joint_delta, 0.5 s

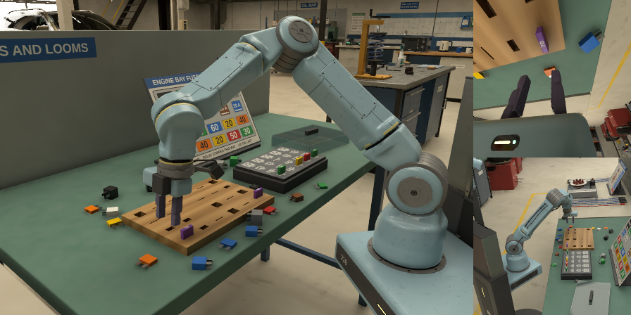R joints 40 44 62 101 -61 66 -20, 582 10 78, 9 7 -99, -62 79 0, 36. Torso joints 481. Base. Camera 576 676 429, -16 -93 -33, -99 17 0

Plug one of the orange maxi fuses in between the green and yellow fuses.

R456561496461472445477500 B500500500
